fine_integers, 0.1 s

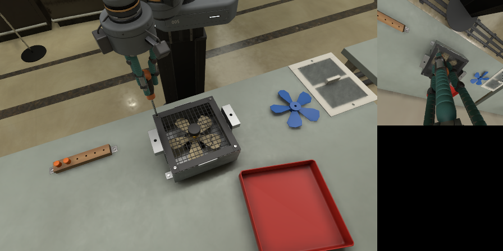R 407 -132 252, 0 0 -100, -99 12 0, 31. Base. Camera 807 -63 687, -50 4 -86, 15 99 -4
40737,-13214,25222,20785,-23548,74,3090,0,0,0

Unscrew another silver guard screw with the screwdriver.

40631,-13411,25122,26181,-17373,74,2163,1,4,0
